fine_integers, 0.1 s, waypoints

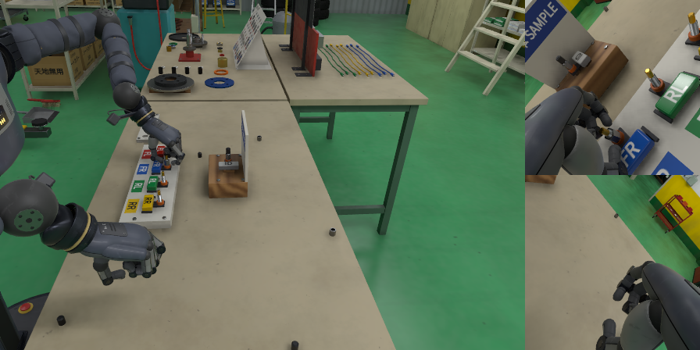R 399 -419 124, 6 1 -100, 96 26 6, 15, tips 17 26 106, 17 68 108, 7 44 74, -10 40 66, -21 39 59. L 468 96 35, 5 -2 -100, -86 51 -5, 15, tips 16 -26 106, 17 -67 108, 6 -43 74, -10 -41 65, -21 -40 59. Base. Camera 475 -926 621, 22 82 -52, 97 -24 3
39918,-41922,12387,18888,24562,706,1473,1720,2588,10617,1747,6761,10769,658,4360,7381,-979,4011,6593,-2124,3866,5921,46783,9629,3545,-15473,27007,-673,1468,1579,-2551,10616,1721,-6689,10785,637,-4350,7415,-989,-4091,6497,-2113,-3955,5907,0,0,0

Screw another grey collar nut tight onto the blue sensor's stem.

39938,-41958,12383,18782,24649,714,1433,1716,2516,10696,1751,6748,10763,660,4333,7345,-985,4016,6575,-2097,3868,5921,46794,9619,3934,-15473,27006,-678,1536,1619,-2542,10647,1692,-6667,10768,635,-4353,7429,-990,-3989,6554,-2153,-3953,5842,-77,-6,-2
